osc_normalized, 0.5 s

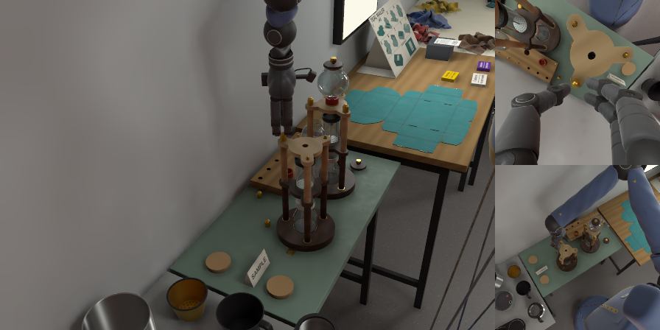R 665 15 322, 4 -9 -100, -40 91 -10, 24, tips 0 -24 177, 15 23 178, -15 22 178. Base. Camera 163 998 946, 44 -70 -56, -87 -50 -7

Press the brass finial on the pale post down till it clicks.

[0.031, -0.065, -0.141, 0.179, 0.081, 0.000, 0.69, 0.000, 0.000, 0.000, 0.000, 0.000, 0.000, 0.000, 0.000, 0.000, 0.000, 0.000, 0.001]
